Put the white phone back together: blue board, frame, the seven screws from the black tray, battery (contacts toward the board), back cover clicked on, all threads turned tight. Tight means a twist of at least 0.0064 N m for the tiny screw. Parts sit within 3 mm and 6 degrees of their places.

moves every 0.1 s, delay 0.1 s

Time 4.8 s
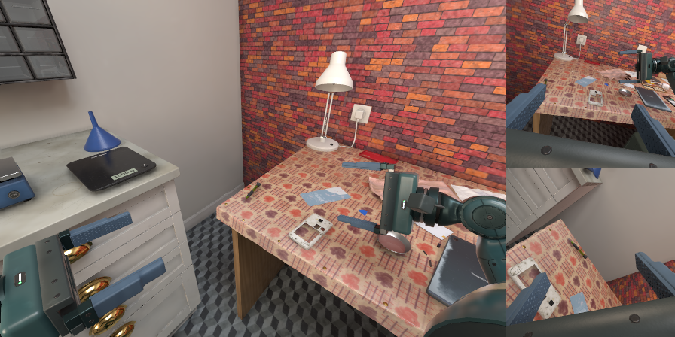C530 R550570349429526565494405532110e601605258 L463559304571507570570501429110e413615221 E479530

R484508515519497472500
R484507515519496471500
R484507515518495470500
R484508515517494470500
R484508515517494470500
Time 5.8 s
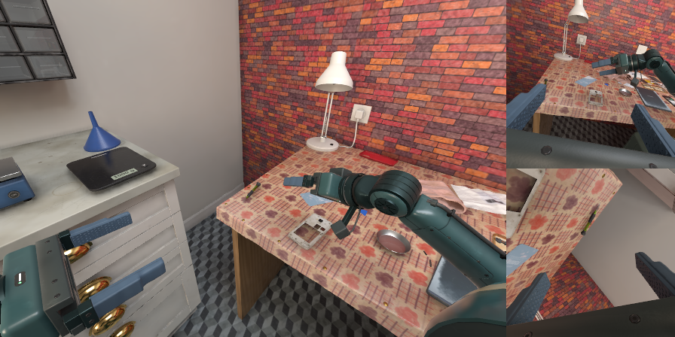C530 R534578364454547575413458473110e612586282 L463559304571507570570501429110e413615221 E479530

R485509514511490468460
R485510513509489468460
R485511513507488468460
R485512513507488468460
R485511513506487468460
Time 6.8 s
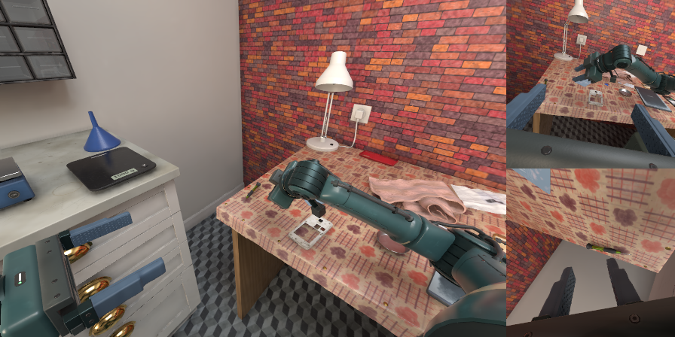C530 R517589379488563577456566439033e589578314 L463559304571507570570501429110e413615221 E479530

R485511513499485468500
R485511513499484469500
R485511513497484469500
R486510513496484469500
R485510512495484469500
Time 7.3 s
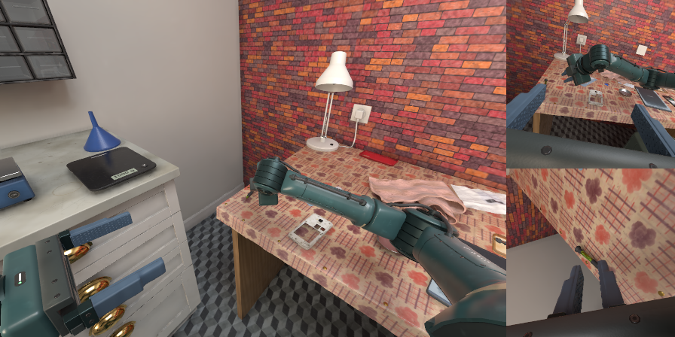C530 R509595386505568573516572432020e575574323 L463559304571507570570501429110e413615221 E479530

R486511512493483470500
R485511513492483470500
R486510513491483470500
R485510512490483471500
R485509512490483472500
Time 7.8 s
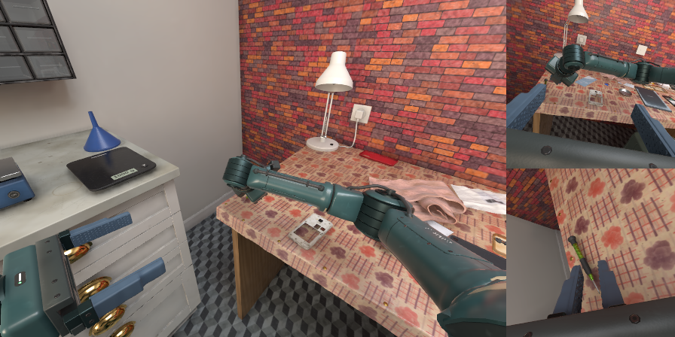C530 R503600392520570568564543436020e561568327 L463559304571507570570501429110e413615221 E479530

R486509512489484474500
R488508510489486477500
R493505506493491486500
R497502502
R500500501500499499500
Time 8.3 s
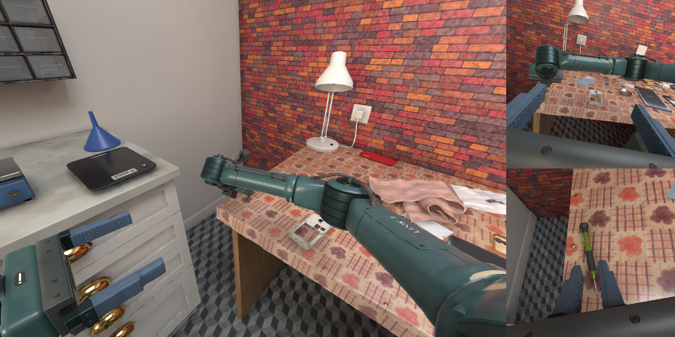C530 R496605398533571562588501452020e545563329 L463559304571507570570501429110e413615221 E479530

hold
hold
R498508497
R497516495501501501500
R497517496
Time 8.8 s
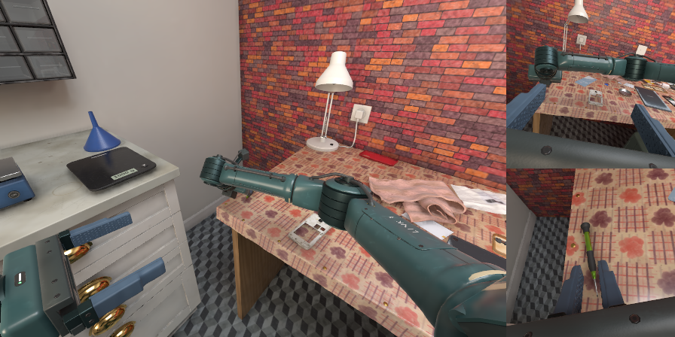C530 R496607397534571562588500453020e544565328 L463559304571507570570501429110e413615221 E479530

R499512499
R500508500
R500507500
R500506500
R500505500
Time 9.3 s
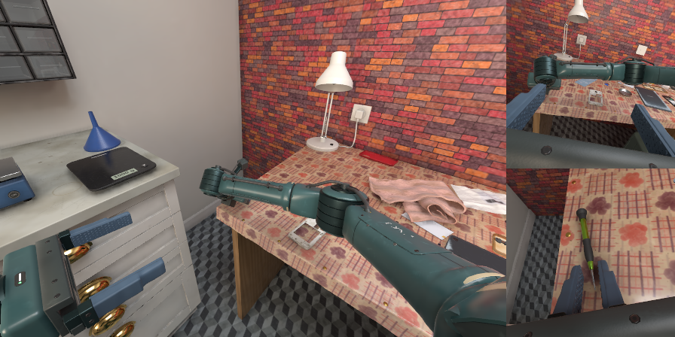C530 R495612397534570562588501452020e543567328 L463559304571507570570501429110e413615221 E479530

hold
hold
R500501500
R500500500499500500480
hold
hold
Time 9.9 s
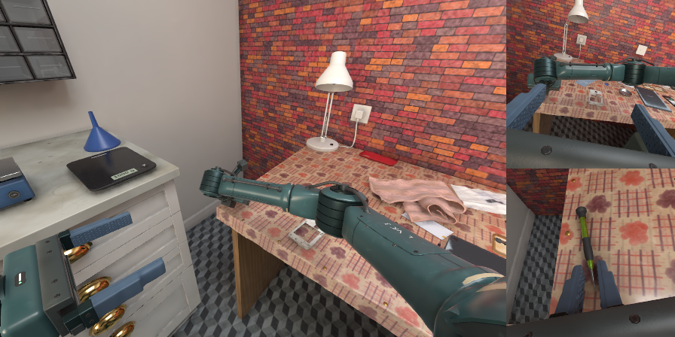C530 R495612397534571562588500452013e543567328 L463559304571507570570501429110e413615221 E479530

hold
hold
hold
R500494499
R499487498
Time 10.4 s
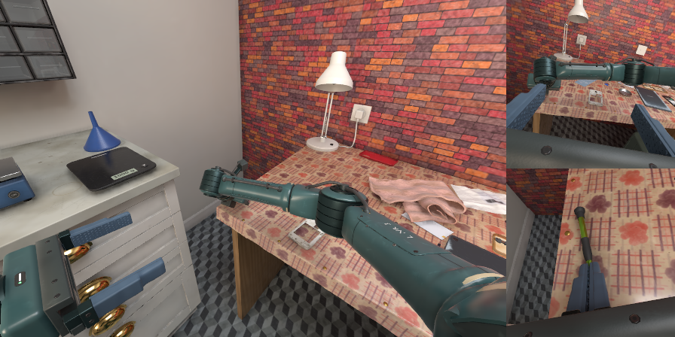C530 R495612396534571562588500452001e543567328 L463559304571507570570501429110e413615221 E479530

R499477497
R499470496
R498465496
R498466499502499501500
R498467516511498507500e511486504
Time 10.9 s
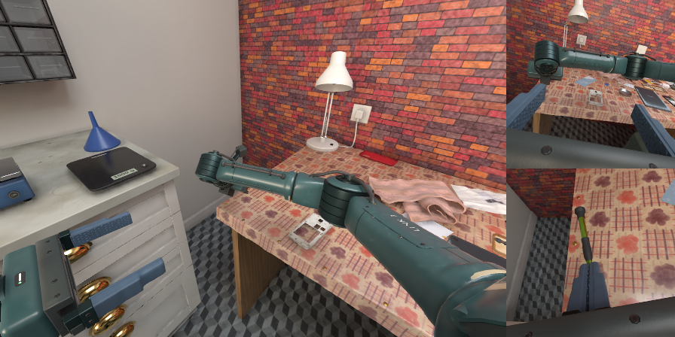C530 R494597395533570563588501453001e545561330 L463559304571507570570501429110e413615221 E479530

R499469534521496513500
R500473543527493516500
R499475542529490516500
R498470536530487516500
R497463529530485515500
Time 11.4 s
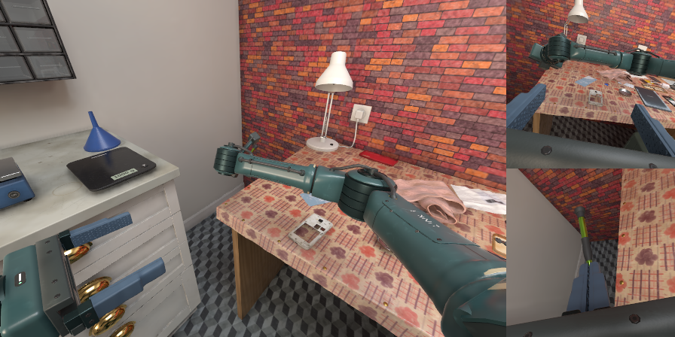C530 R494581414507540591587542475001e557560330 L463559304571507570570501429110e413615221 E479530

R496457519529481512500
R495456510527479509500
R493458499525476506500
R491463488524474503500
R490472477521471499500
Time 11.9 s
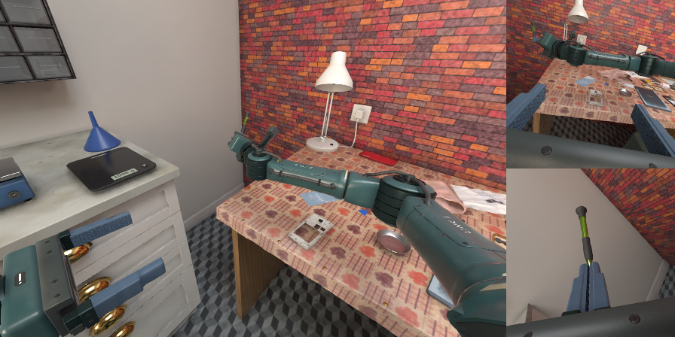C530 R491560417467493594578554532001e574562327 L463559304571507570570501429110e413615221 E479530

R488482468517469495500
R487495460509467494500
R487506454500466494500
R489513450492467494500
R492515447487468494500
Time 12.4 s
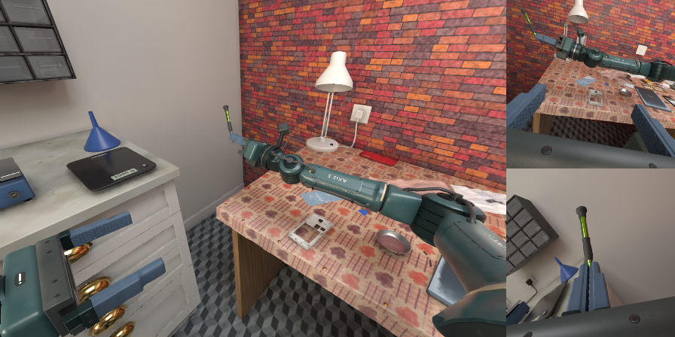C530 R485558396420489559549544575001e589568318 L463559304571507570570501429110e413615221 E479530

R498517444488471489500
R506520444492474483500e523489489
R518526456497482475500e525475491
R529533472500491469500
R541534491501502467500
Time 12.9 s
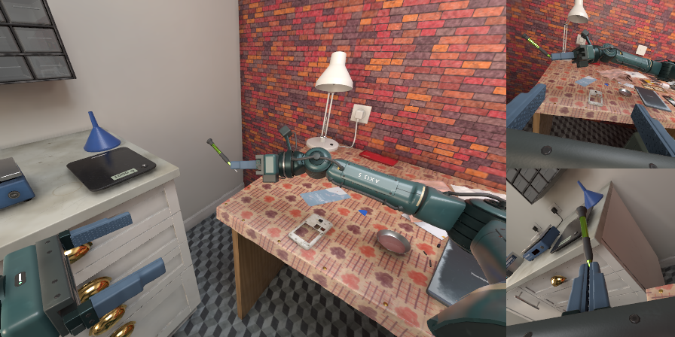C530 R489569374406522527534542584001e599565313 L463559304571507570570501429110e413615221 E479530

R550532503501510467500
R556525513501516470500
R558517518502520474500
R556509519503521479500
R549503516503520483500
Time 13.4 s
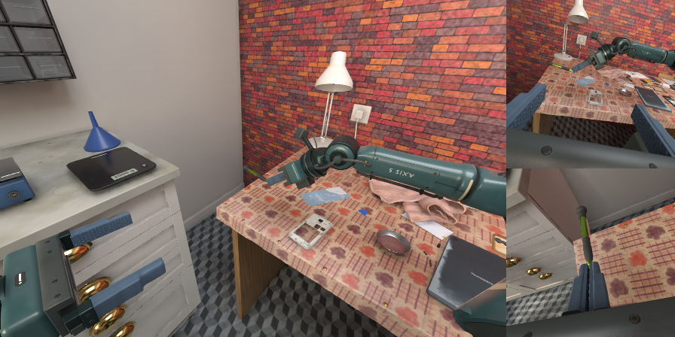C530 R516582377439564546568514572001e609550307 L463559304571507570570501429110e413615221 E479530

R537500512502516488500
R525498508502511493500
R512499503501505497500
hold
hold
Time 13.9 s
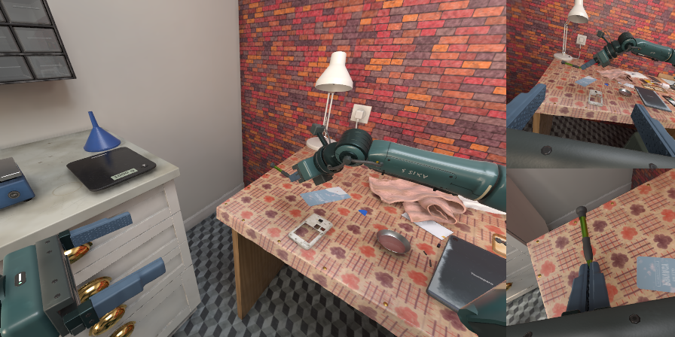C530 R531582382460570559583501556001e612548304 L463559304571507570570501429110e413615221 E479530

R499500500500500500500
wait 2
R500500500 B500500495
B499501488
B498502478
B498503470
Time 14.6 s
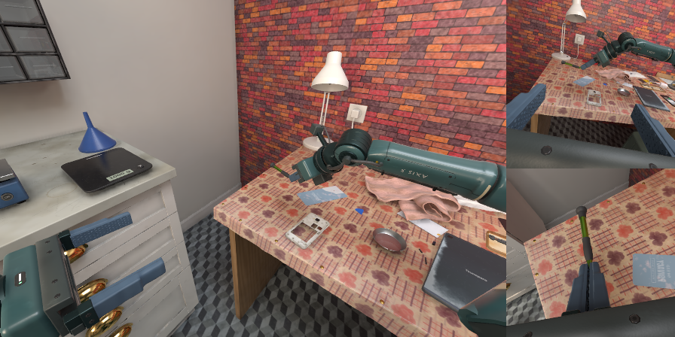C530 R531582382460570559583500556001e612548305 L463559304571507570570501429110e413615220 E479530

B498504461
B498504453
B497505445
B496505439
B496506433
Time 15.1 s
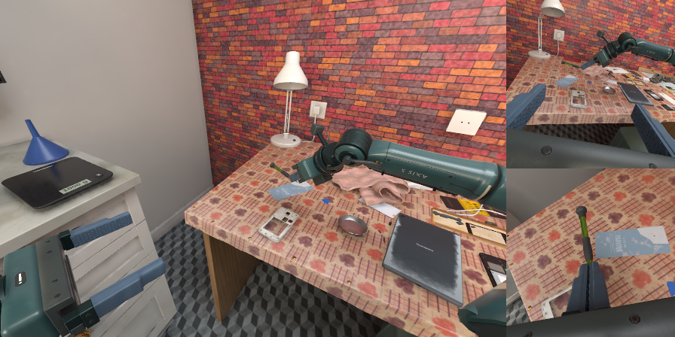C530 R531582382460570559583501556001e612548304 L463559304571507570570501429110e413615221 E479530

B496506427
B496507423
B496507420
B495508417
B495508415
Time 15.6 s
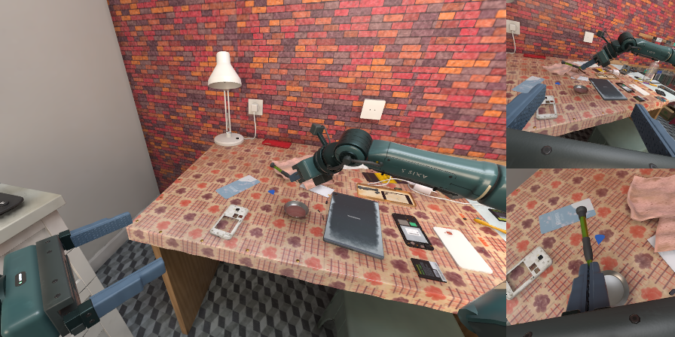C530 R531582382460570559583501556001e610548307 L463559304571507570570501429110e413615219 E479530

B495508414
B496507415
B496507417
B496507419
B495507421
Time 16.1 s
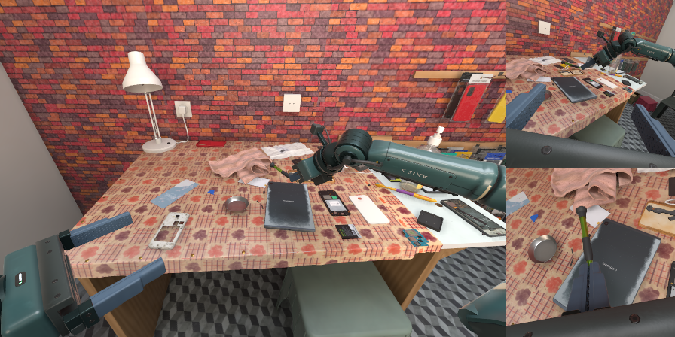C530 R531582382460570559583501556001e612548304 L463559304571507570570501429110e413615221 E479530

B496507426
B496506431
B497506437
B497505444
B497504451
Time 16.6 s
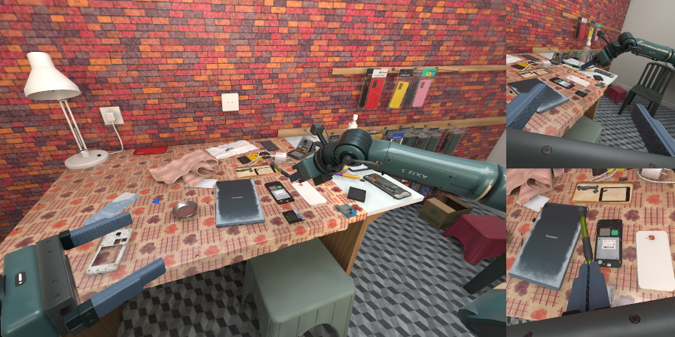C530 R531582382460570559583501556001e612548304 L463559304571507570570501429110e413615221 E479530

B497503458
B498503466
B499502476
B499501485
B500501493
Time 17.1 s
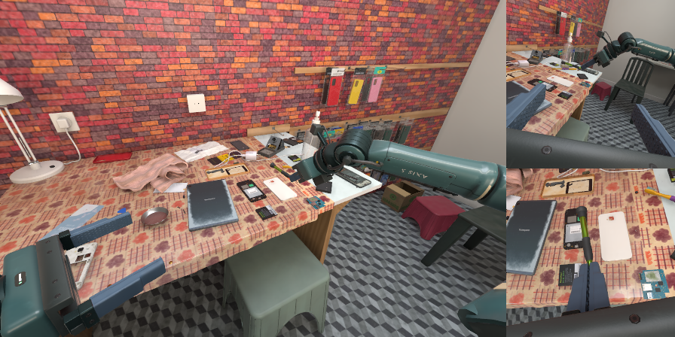C530 R531582382460570559583501556001e612548304 L463559304571507570570501429110e413615221 E479530

B505503488
B513506472
B520509456
B522511450
B520510455
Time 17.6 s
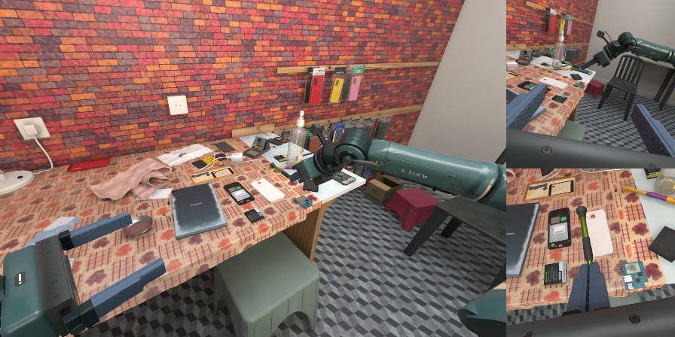C530 R531582382460570559583500556001e612548304 L463559304571507570570501429110e413615221 E479530

B513506471
hold
B500500498
B500500499
B501501496
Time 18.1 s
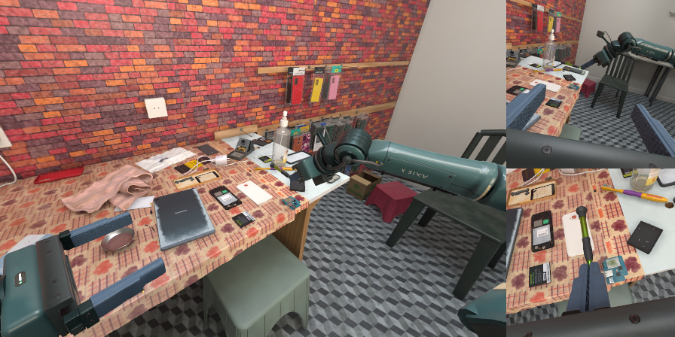C530 R531582382460570559583501556001e612548304 L463559304571507570570501429110e413615221 E479530

B502501494
B503502492
B504502491
B505503490
B506503488
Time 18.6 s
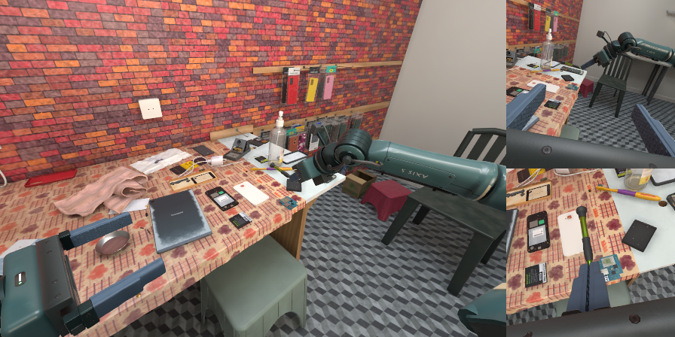C530 R531582382460570559583500556001e612548304 L463559304571507570570501429110e413615220 E479530

B506503487
B506503486
B506503485
B507503484
B508504484
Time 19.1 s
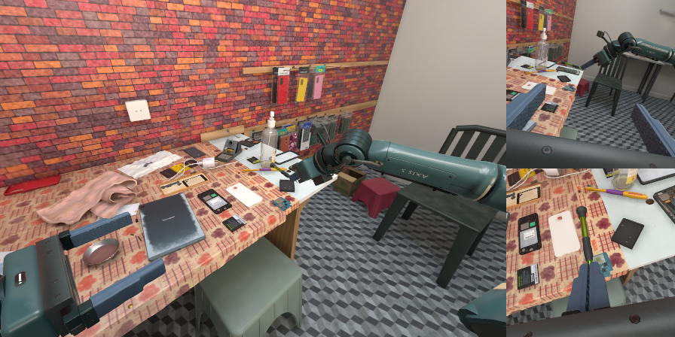C530 R531582382460570559583500556001e612548304 L463559304571507570570501429110e413615221 E479530

B508504483
B508504482
B508504482
B508504482
B508504481
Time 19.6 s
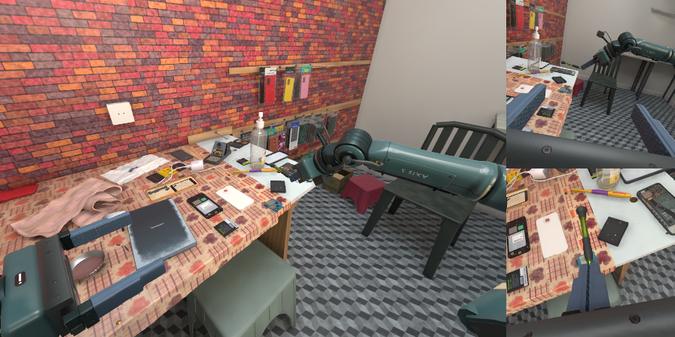C530 R531582382460570559583501556001e612548304 L463559304571507570570501429110e413615220 E479530

B508504481
B508504482
B507504483
B507504483
B507504483
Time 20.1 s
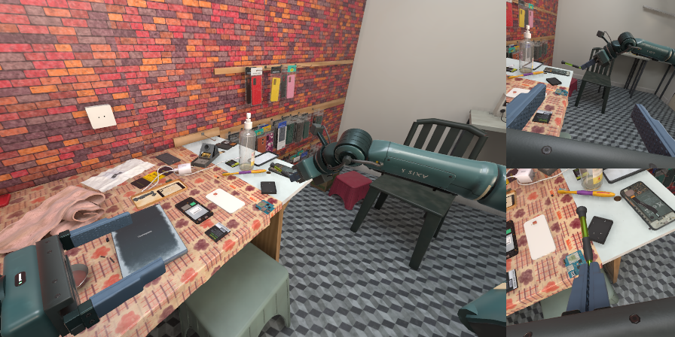C530 R531582382460570559583501556001e612548304 L463559304571507570570501429110e413615220 E479530

B507503484
B507503485
B506503486
B506503487
B505503488
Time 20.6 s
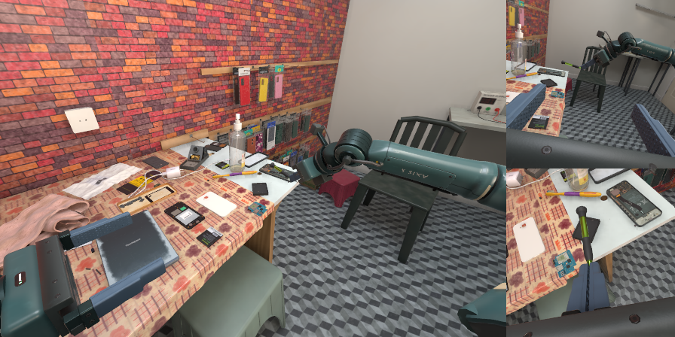C530 R531582382460570559583501556001e612548304 L463559304571507570570501429110e413615220 E479530

B505502490
B504502491
B503502492
B502502494
B502501496
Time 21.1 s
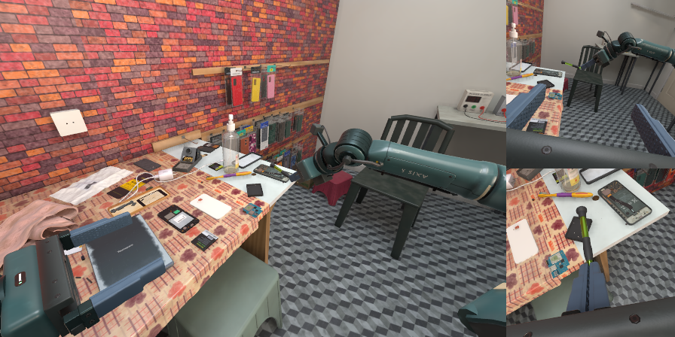C530 R531582382460570559583500556001e612548304 L463559304571507570570501429110e413615221 E479530

B502500497
hold
hold
hold
hold
hold
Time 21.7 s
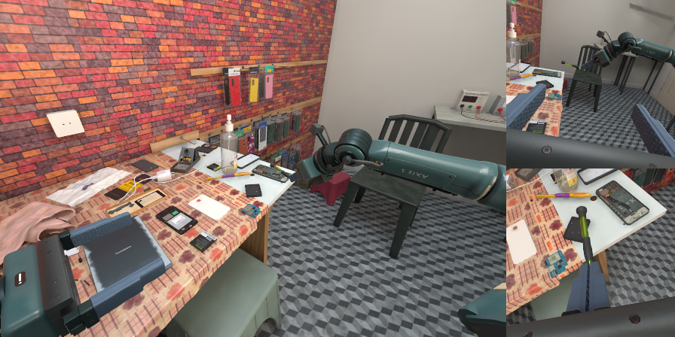C530 R531582382460570559583500556001e612548304 L463559304571507570570501429110e413615221 E479530

hold
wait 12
E505500
E524500
E555501
E590501
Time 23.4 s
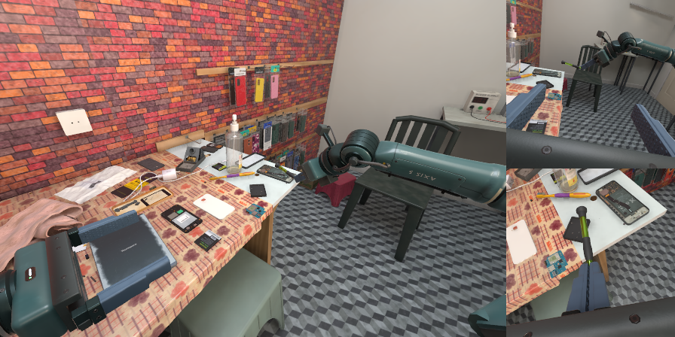C530 R538582380463570560585500552001e616548298 L467559305574507566567501425110e413615225 E482530

E620501
E637501
E641502
E628502
E603501
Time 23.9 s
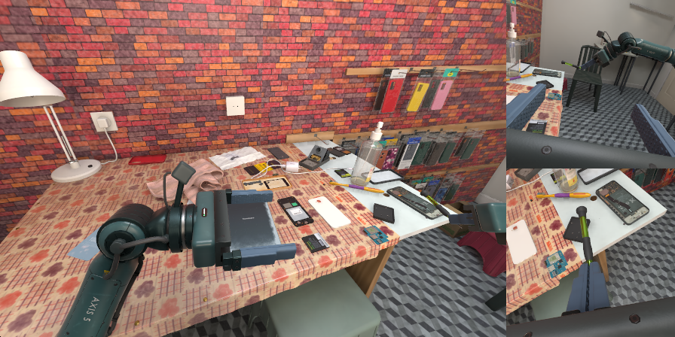C530 R627582321511570570599500484001e634548208 L524559310600507503503501400110e431614283 E522530

E566501
hold
hold
hold
hold
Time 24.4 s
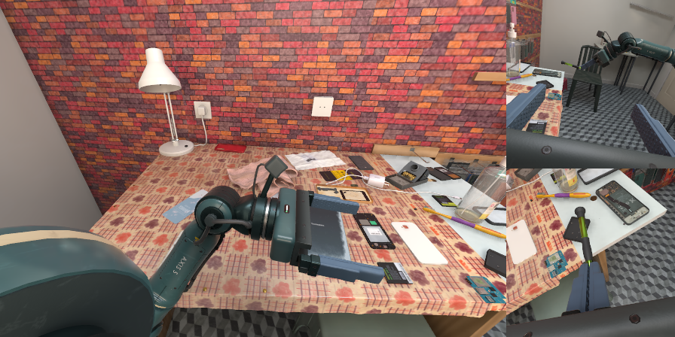C530 R644582290526570566593500462001e625548179 L542559302598507480480501402110e445614298 E535530

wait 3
R500496500e500496500 L500496500e500496500
R500489500e500489500 L500489500e500489500
R500480500e500481500 L500480500e501481501
R500475500e500477500 L500475500e502477503
R500473500e500477500 L500473500e502476504
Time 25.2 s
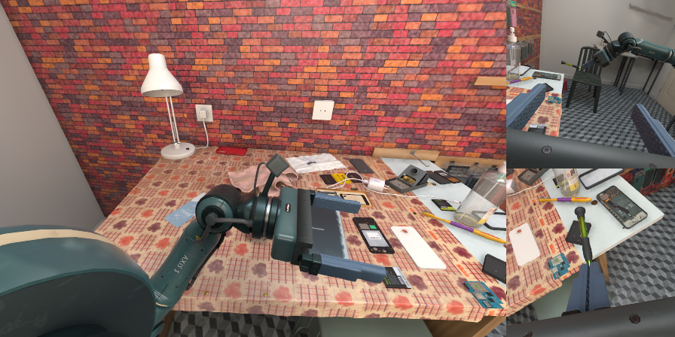C530 R644581290526570566593501462001e625548178 L542558302598507480480501402110e446614299 E535530

R500476500e500478500 L500476500e501477502
R500482500e500479500 L500482500e498480496
R500491500e500486500 L500491500e496487493
hold
hold
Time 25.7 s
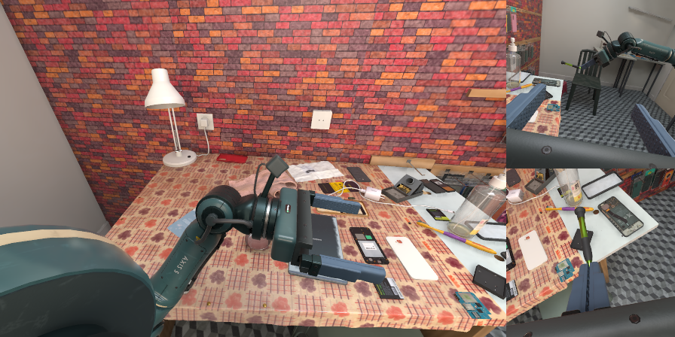C530 R644582289527571566593500462001e625548178 L542559302598507480480501402110e446615298 E535530

hold
hold
L487508513494498508460
L474517526487495517460
L465523535483492522460
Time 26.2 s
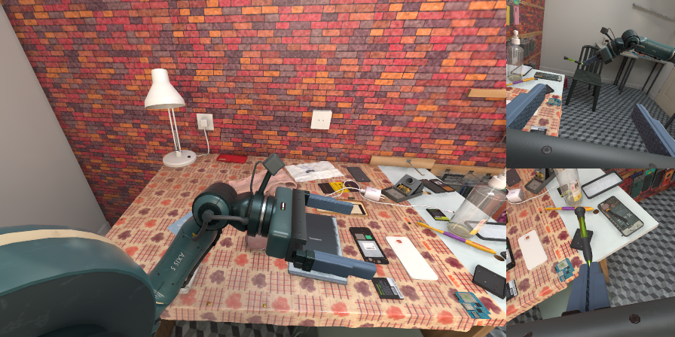C530 R644582289526570566593501462001e625548178 L539561306597514481482494402105e444614299 E535530

L464524537482490522460
L463524538482489522460
L462524537482488522463e473480513
L461524538483486522500e475480512
L462524538484484522500e476479511
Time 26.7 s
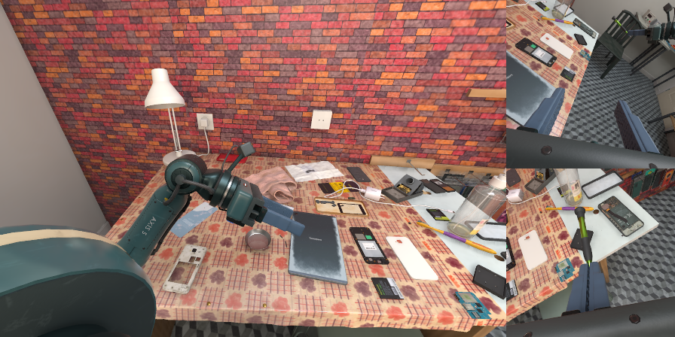C530 R644582289526570566593501462001e625548178 L520574325588547490510461409060e428604306 E535530

L462524538486482522500e477477510
L461524538487481521500e479477508
R500500500 L460524538487480520500e481478507
L460523537488479520500e483478508
L460523538490478520500e485478508
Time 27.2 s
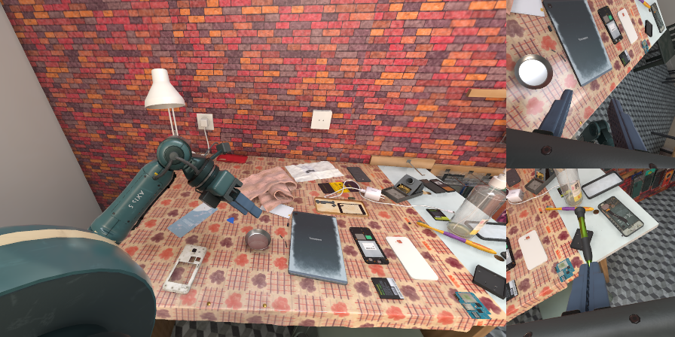C530 R644582289526570566593501462001e625548178 L497587347563578501559453435046e414591311 E535530

L460522538491477519500e487479508
L460522537493476518500e489481507
L460522537494475518500e486475507
L459521537496475518500e486470508
L459520538498474517500
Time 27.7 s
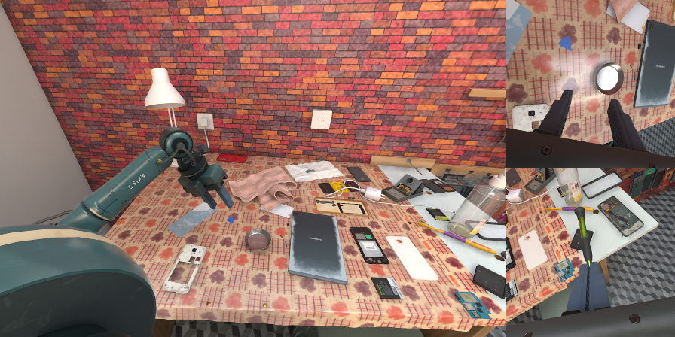C530 R644582289527570566593500462001e625548178 L476599367531594511593472474046e408578315 E535530

L459521538499473516500
L459521537500474516500
L459520537502476515500
L461519537503480512500
L462519537503488507500
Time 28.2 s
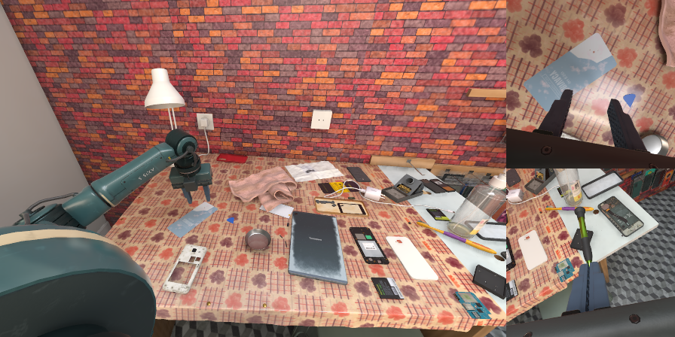C530 R644582289527570566593501462001e625548178 L455609387498598519598498518046e409573320 E535530

L464519537
L465519536
L466519536
L468518534
L471517532
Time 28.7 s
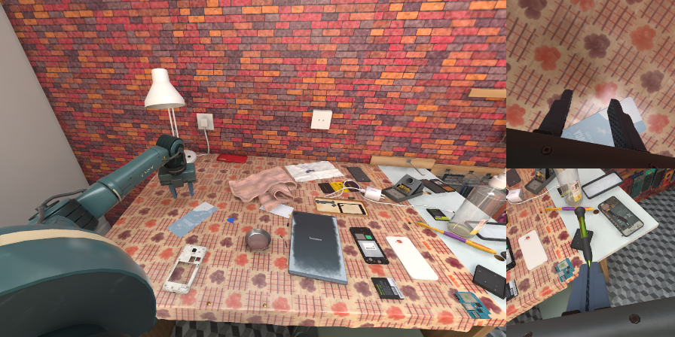C530 R644582289526570566593501462001e625548178 L437618404495598520598500522046e413573323 E535530

L478513525
L485509518
L494505510
hold
L501500501500500500500
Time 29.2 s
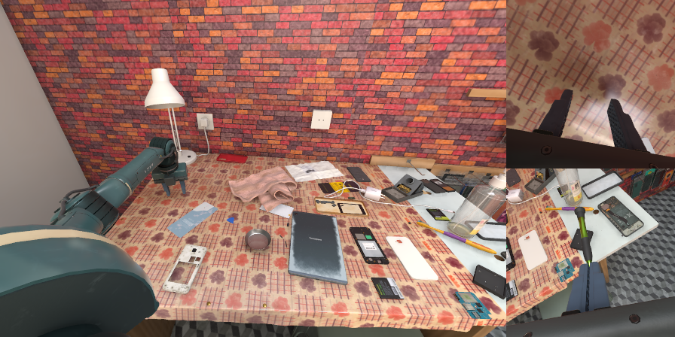C530 R644582289527570566593500462001e625548178 L428623414496598520598500522046e420573328 E535530

hold
hold
L499502500499486500472
L498504501499471500500
L498505501499464500500e517504508
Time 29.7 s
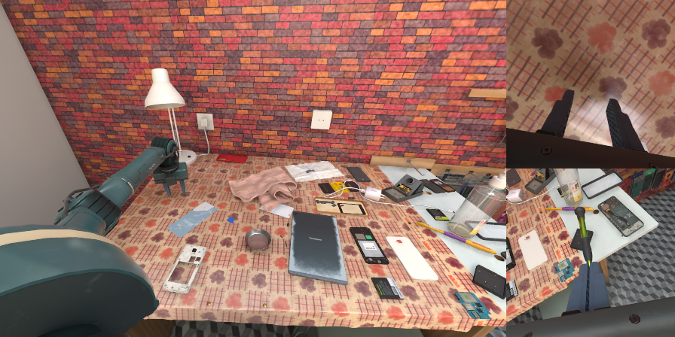C530 R644582289527570566593500462001e625548178 L428624414492598518591500540033e423573330 E535530

L497504501500464500500e518504508
L497504501500465500500e517500508
L497503501501467501500
L499502500501478501500
hold
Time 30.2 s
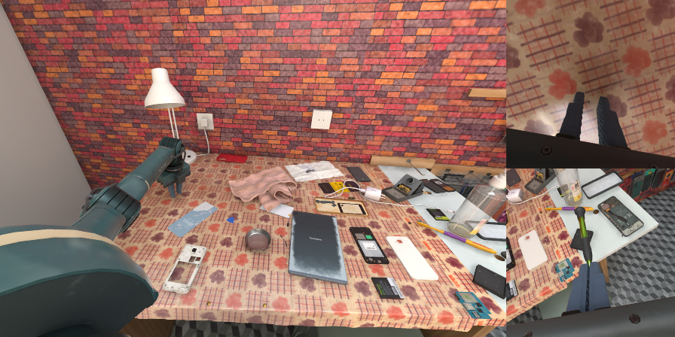C530 R644582289526570566593500462001e625548178 L426625414483598512555500583018e430573333 E535530

L500500500
hold
L500500500500500500490
L499501500499495500500
L499502500499490500500e505493503
L499503500500488500500
